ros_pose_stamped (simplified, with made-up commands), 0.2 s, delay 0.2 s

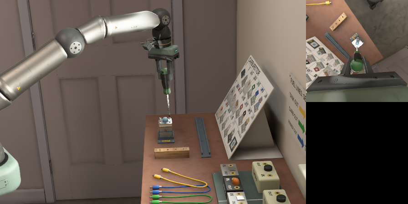R 748 -45 251, 5 0 -100, -37 93 -2, 32. Base. Camera -308 -1557 845, 51 78 -35, 82 -56 -5
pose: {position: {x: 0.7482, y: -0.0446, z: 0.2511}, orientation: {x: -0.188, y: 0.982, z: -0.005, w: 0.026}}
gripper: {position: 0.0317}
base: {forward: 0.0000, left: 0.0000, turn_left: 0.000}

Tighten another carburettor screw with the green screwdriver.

pose: {position: {x: 0.7482, y: -0.0419, z: 0.2480}, orientation: {x: 0.272, y: 0.962, z: 0.008, w: 0.025}}
gripper: {position: 0.0260}
base: {forward: 0.0001, left: 0.0000, turn_left: 0.000}
